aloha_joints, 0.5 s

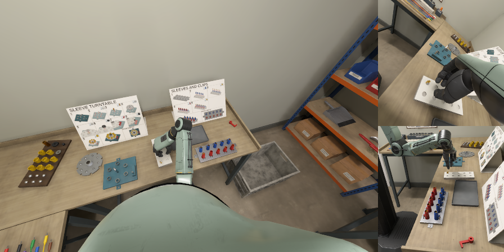R joints 16 14 96 41 -110 -86, 535 4 97, 4 2 -100, 10 99 3, 17, tips 20 38 149, 31 74 150, 8 74 150, -13 48 80. Torso joints 761. Base. Head -17 52. Camera 102 -22 884, 59 -18 -79, -29 -96 0
[0.271, 0.249, 1.676, 0.720, -1.921, -1.497, 0.15, 0.020, 0.038, 0.149, 0.031, 0.074, 0.150, 0.008, 0.074, 0.150, -0.013, 0.048, 0.080, 0.761, 0.000, 0.000, 0.000, -0.298, 0.908]

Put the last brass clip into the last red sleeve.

[0.182, 0.267, 1.556, 0.671, -1.926, -1.618, 0.13, 0.020, 0.039, 0.149, 0.031, 0.073, 0.151, 0.008, 0.073, 0.150, -0.013, 0.048, 0.079, 0.761, 0.000, 0.000, 0.000, -0.298, 0.908]
